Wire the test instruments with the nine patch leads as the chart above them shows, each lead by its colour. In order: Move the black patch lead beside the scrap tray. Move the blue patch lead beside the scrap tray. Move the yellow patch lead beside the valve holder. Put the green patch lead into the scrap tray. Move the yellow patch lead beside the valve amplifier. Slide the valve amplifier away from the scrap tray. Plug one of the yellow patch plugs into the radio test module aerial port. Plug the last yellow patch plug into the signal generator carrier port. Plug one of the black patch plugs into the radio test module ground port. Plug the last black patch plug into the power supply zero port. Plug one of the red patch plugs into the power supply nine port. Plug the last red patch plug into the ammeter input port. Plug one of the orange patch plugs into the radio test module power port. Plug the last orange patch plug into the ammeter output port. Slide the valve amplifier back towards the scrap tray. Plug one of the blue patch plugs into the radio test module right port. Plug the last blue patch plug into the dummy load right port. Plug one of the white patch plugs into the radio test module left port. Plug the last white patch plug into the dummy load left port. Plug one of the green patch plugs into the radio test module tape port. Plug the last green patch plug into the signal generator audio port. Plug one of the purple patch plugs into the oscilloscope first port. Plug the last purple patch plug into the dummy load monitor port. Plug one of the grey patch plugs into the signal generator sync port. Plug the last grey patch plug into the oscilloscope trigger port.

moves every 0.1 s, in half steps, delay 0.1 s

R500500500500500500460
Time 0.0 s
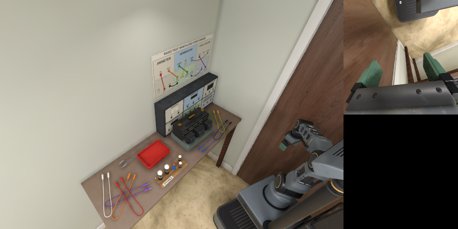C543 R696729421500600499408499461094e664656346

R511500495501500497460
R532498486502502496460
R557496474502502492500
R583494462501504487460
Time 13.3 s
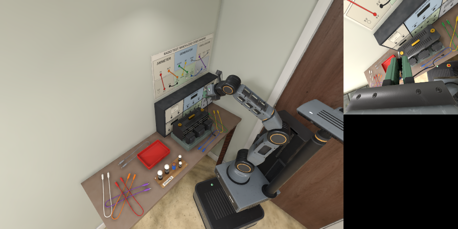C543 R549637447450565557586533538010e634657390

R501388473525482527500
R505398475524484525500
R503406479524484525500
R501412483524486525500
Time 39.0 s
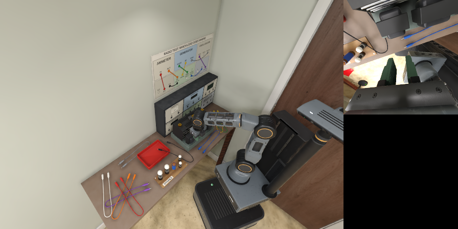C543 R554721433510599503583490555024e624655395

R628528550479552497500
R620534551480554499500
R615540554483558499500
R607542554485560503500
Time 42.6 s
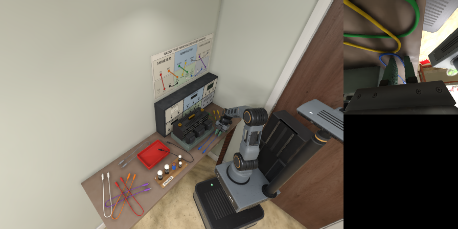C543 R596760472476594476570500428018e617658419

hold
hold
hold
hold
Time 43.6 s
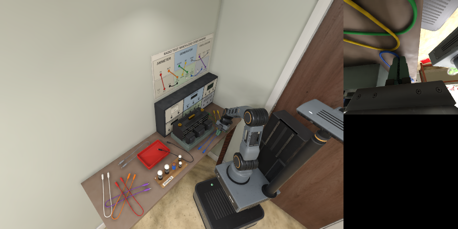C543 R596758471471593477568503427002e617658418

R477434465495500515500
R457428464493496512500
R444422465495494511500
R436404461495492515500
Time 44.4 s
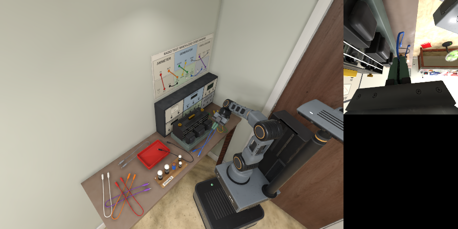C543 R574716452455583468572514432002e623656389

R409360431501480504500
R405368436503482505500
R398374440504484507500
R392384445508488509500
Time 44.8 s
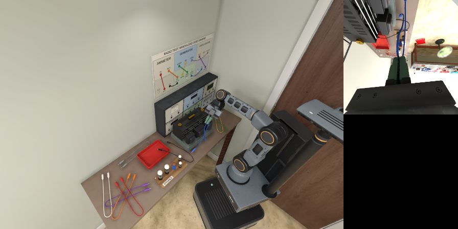C543 R554688438457583465580517443002e626656388

R385392449511492509500
R380406452512496511500
R368418453513500513500
R353440448513502516500
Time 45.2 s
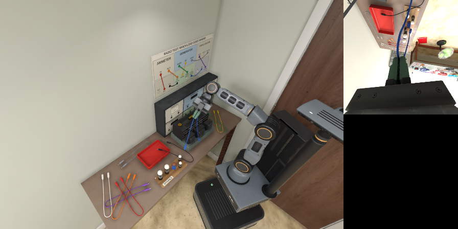C543 R533670429454583470581526448002e622655395

R343462443513504516500
R332486438513508516500
R328502436514510517500
R336514433515512519500
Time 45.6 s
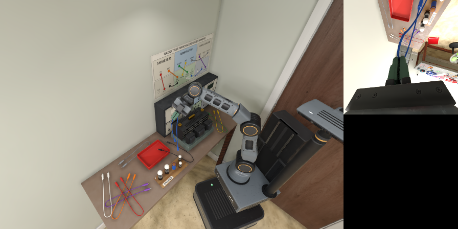C543 R500664417445581480577538448002e604657403

R353520434515512519500
R379524433511508517500
R404526438510506515500
R422526446509506513500
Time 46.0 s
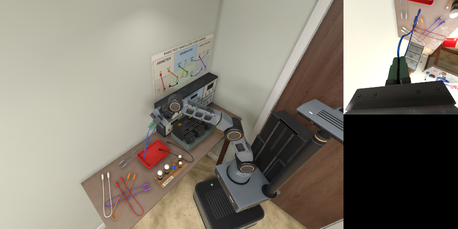C543 R473668404436576491568551448002e583664401

R430526452508506512500
R444522465507504510500
R461514478506504508500
R481506489
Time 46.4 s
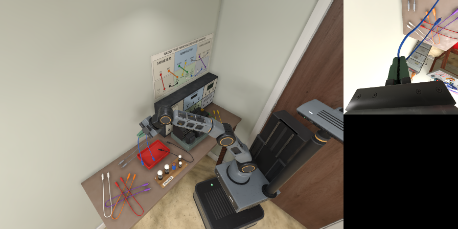C543 R459673395430571499562560449002e572671396

hold
hold
hold
hold
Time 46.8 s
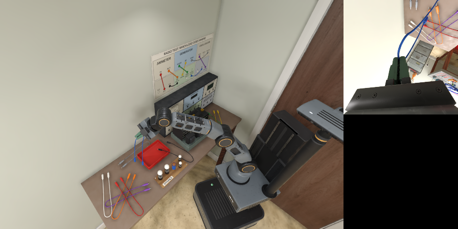C543 R458673394429571499561560449002e571672396

R500500500
hold
hold
hold
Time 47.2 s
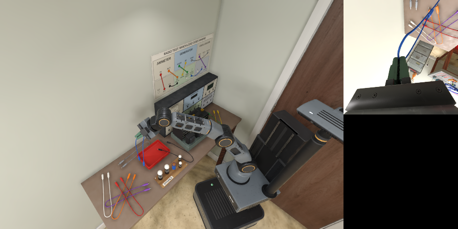C543 R458673394429571499561560449002e571672396

hold
hold
R501524502498500494500
R501550502497498488500
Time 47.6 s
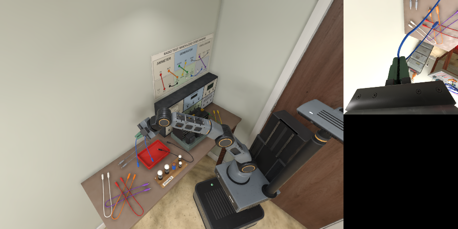C543 R458675394430572499562559448002e571672396

R502578503497496481500
R506596506496496476500
R510608512496496472500
R515610523496498472500
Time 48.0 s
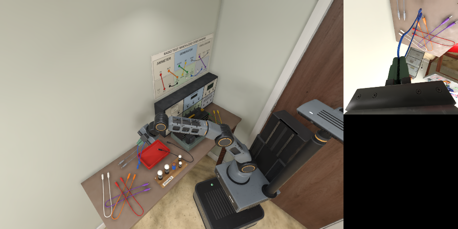C543 R460694396443582495572547449002e571673397

R521604536496498472500
R528598546497500473500
R530594550497500473500
R533594550498500475500
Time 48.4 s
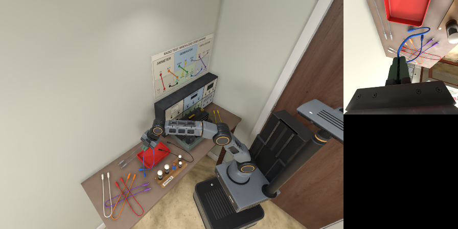C543 R465715404460591492580530448002e569674401

R530596550496498476500
R529598543496498476500
R525600541495500477500
R523602538496500479500
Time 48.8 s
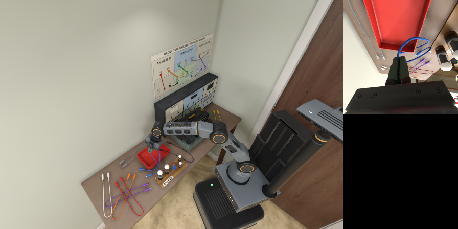C543 R471733413475596489584516448002e567676404

R521598536497498481500
R521592532498498482500
R517574518497498485500
R510552508
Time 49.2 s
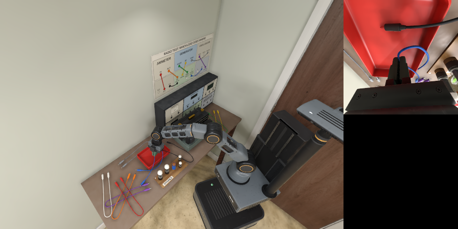C543 R476755420489598486586502449002e561683410

R503526501499500496500
hold
R500500500
hold
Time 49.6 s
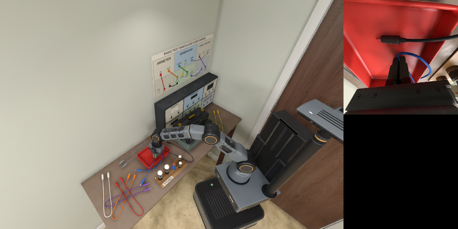C543 R476759420491599485586500449002e560685410

hold
R500500500500500500518
hold
hold
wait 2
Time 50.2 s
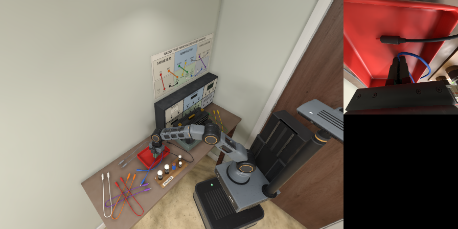C543 R476758420491599485586500449004e560684410

hold
hold
hold
R499476503499508503500
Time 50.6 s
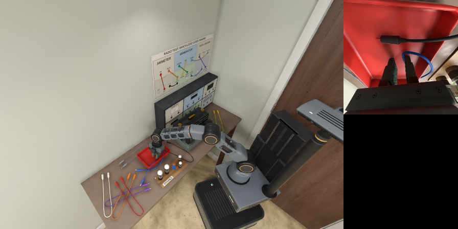C543 R476758420491599485586500449020e560684410

R503448505499520503500
R520416513500532500500
R539400520499538496500
R561392531500542493500
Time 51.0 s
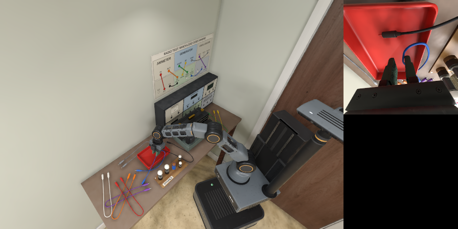C543 R478749421488598487578501438020e564680410

R579396539501544490500
R590404546500542488500
R595412550498540489500
R600420554496542491500
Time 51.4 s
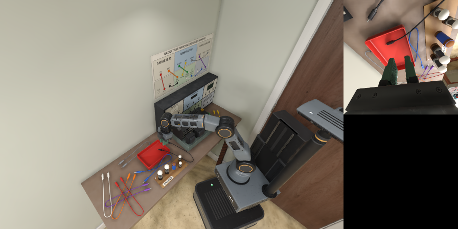C543 R495725430491599490553496415020e582666409

R607428557495544489500
R613440562495546489500
R614454564495546489500
R617468569495548489500
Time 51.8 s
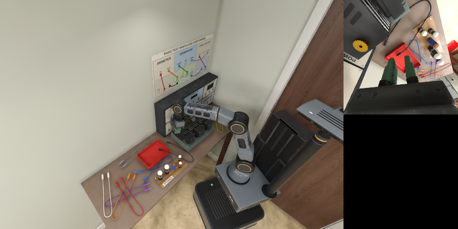C543 R514712440494599489527491404020e594660409

R618480571494548487500
R619492572492550488500
R619502572492552488500
R619510572494552487500
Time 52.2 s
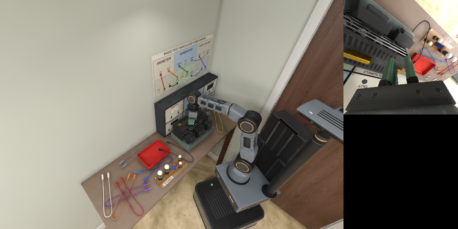C543 R542707456497599486487486402020e609657407

R619516572494552487500
R618522571492554488500
R620526569492554488500
R621534567492554488500
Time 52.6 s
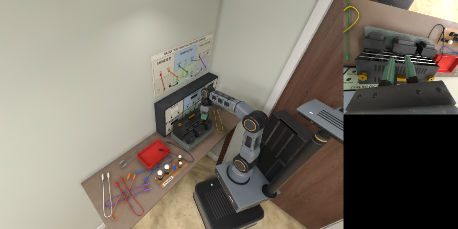C543 R567710471498598481450483415020e613656408

R617544562491556487500
R612560558491558487500
R601578548488558486500
R580602531485556484500
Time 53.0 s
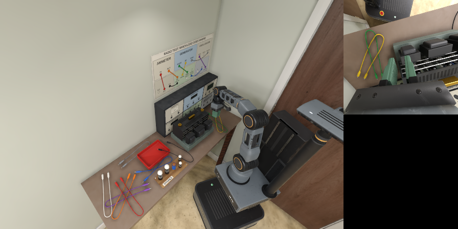C543 R591720483498597475419484444020e615658416

R555620514482554483500
R525626498485546481500
R505618489488538479500
R494592487497530481500
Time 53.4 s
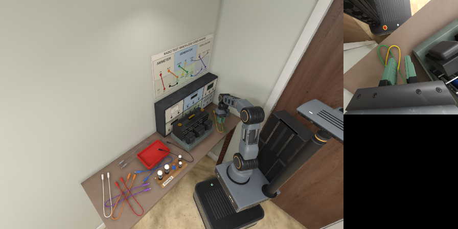C543 R600741485498594466404489474020e615660425

R491560494502520484500
R494528494
R497510499501502497500
R500500500
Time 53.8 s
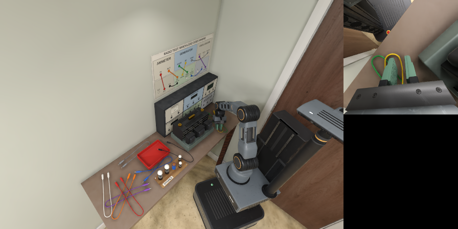C543 R599755483503593464401500490020e613663431

hold
R500500500500500500496
R502504499
R503508501
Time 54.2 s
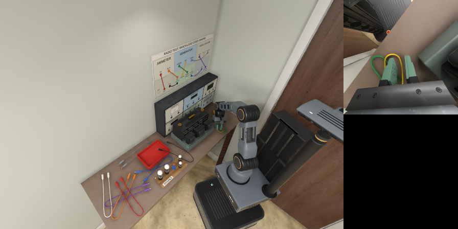C543 R599755483503593464400500490020e613663431

R503512501
R503512501
R502512499
R502510499
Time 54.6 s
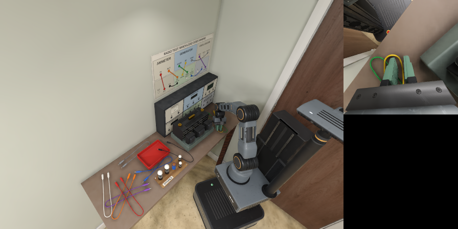C543 R600758483503593464400500490016e612664432

R500512500
R500512500
R500512500
R500510500
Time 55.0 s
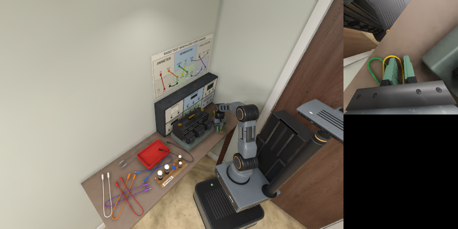C543 R600760483503593464400500490016e612664433

R500500500
hold
hold
hold
hold
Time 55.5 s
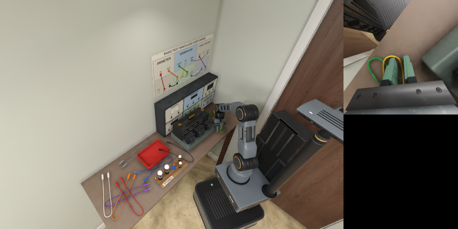C543 R600760483503593464400500490016e612664433

hold
R500500500500500500484
hold
hold
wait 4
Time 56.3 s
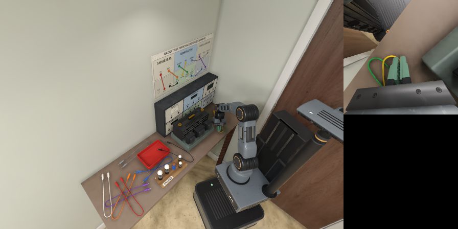C543 R600760483503593464400500490002e612664433

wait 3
R506482494503506508500
R511462488505514518500
R516442480511522524500
R515432476517524525500
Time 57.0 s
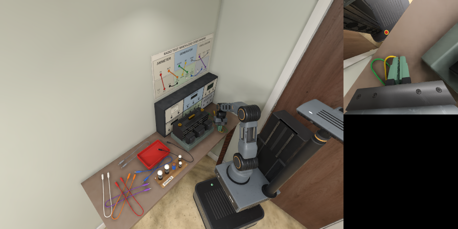C543 R601755481493594467400492497002e616660425

R506430470518522520500
R493434464518520512500
R473442455516520502500
R460448447514518496500
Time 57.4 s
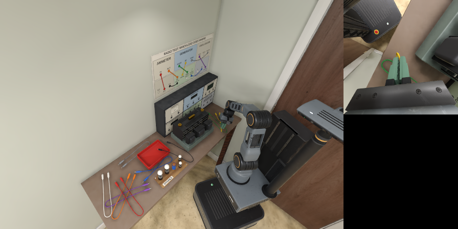C543 R601741475478596482403480511002e619655404

R447460441510516493500
R440468439507514496500
R435474435505512497500
R434480436503510501500
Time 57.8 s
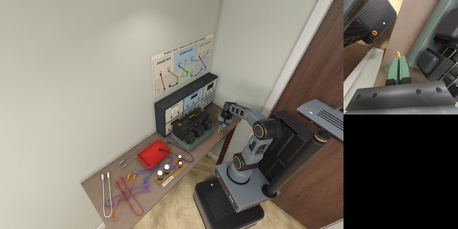C543 R590733462481598492404483520002e623656388

R428488437501510502500
R425494441498510501500
R424500442494510502500
R424504440494510502500
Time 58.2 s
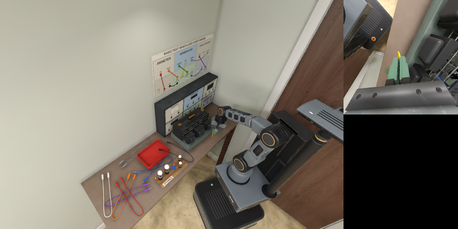C543 R575730450481598495405483527002e629657384

R424510440496512505500
R426516439499512506500
R430524438502514511500
R433532439507516514500
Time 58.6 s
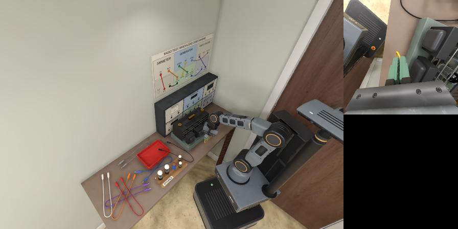C543 R560733437478597495409481536002e632657387

R440534434508516519500
R445536431504514521500
R448546436496516519500
R448558446489520517500
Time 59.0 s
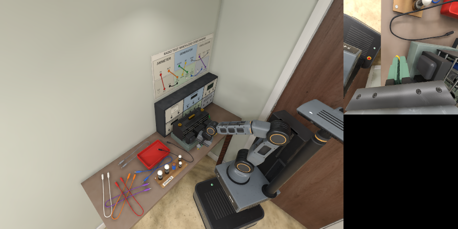C543 R548740423465594503417468545002e634657391

R444568470484528515500
R444570491482532517500
R457556504484528513500
R474538505489520509500
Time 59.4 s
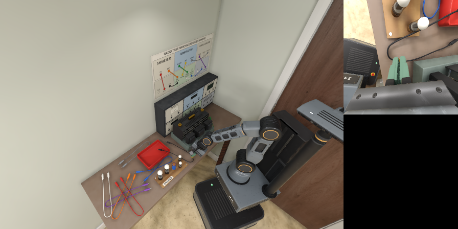C543 R537754418456590501431465564002e620655397

R489518502496512505500
hold
hold
hold
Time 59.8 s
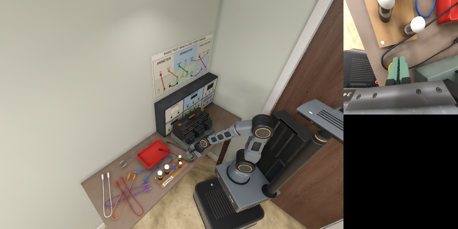C543 R535757419453588502437465569002e617655398

R500502500500500500518
hold
R500500500
hold
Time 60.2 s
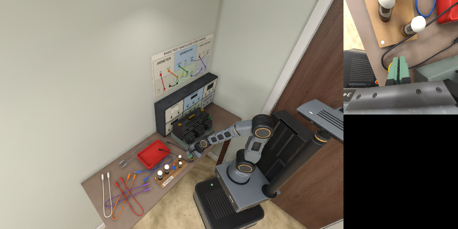C543 R535757419453588502437465570010e617655398

hold
hold
hold
hold
R503496501503490498514
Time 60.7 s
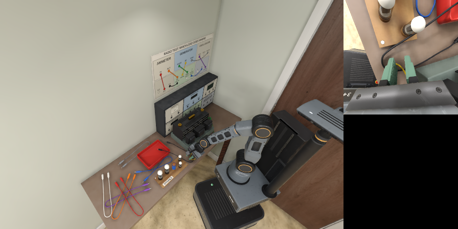C543 R535757419453588502437465569020e617655398

R506492498508480497500
R512488500513470498500
R516486499515464497500
R522482500517458496500
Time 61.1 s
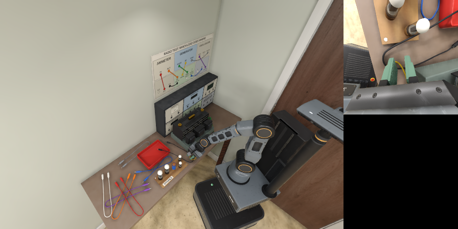C543 R537755418454589500426462556026e621655397

R524478501518452495500
R528474503521448496500
R532470505523444495500
R530470506522440493500
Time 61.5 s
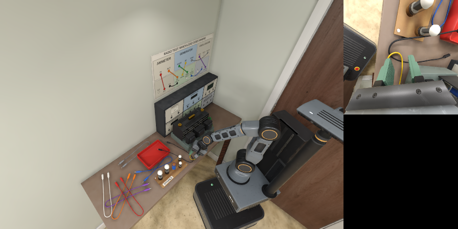C543 R542750419458590497411459521034e628656393

R527468508519438492500
R523470513519438492500
R525470517519438492500
R528472525516436492500
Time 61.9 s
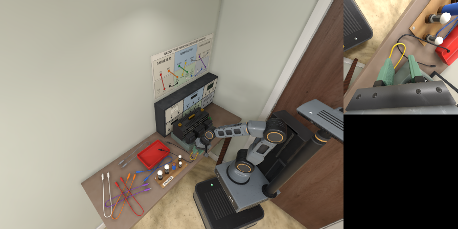C543 R548744421465593492410464475034e632656391

R535476535515438490500
R548482547517438489500
R567488559517438489500
R588494571516438487500
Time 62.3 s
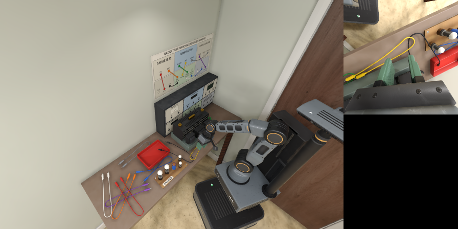C543 R557739429476596489430475434034e631657388

R600498583518442488500
R607500590522446490500
R609498593523450492500
R607498600528454491500
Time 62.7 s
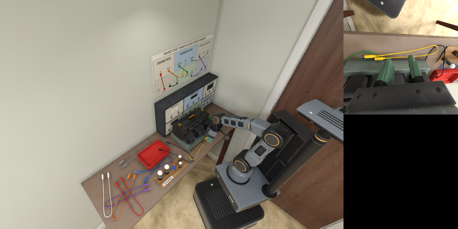C543 R578738446486599494461489408034e628657383

R599496607531454489500
R586494613532450486500
R571494619531446485500
R547500622528442484500
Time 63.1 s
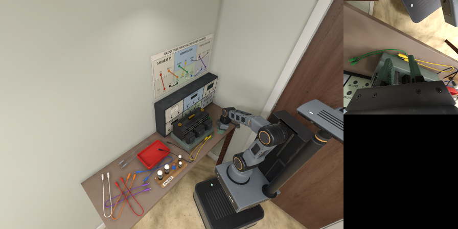C543 R595737465491599507491507401034e623656386

R522504620522440483500
R500512617520440482500
R486518613516440485500
R473524604513438484500
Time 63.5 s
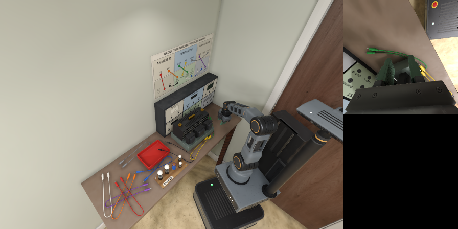C543 R601738492496598521539521411034e618656407

R466528594512438482500
R465532581511436481500
R467534570510438482500
R468536557507438481500
